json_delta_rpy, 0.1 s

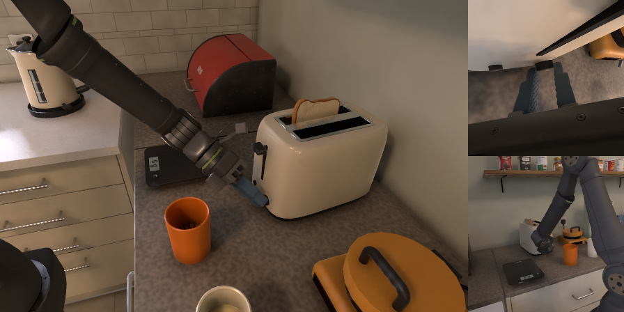R 539 29 42, 62 -54 -57, 7 -69 72, 23. Camera 368 -362 471, 23 77 -59, 96 -28 1

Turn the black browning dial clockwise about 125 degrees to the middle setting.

{"arm": {"position": {"x": 0.0, "y": -0.1, "z": 0.0}, "rotation": {"roll": 1.0, "pitch": -0.5, "yaw": -0.2}, "grip": 0.11}}
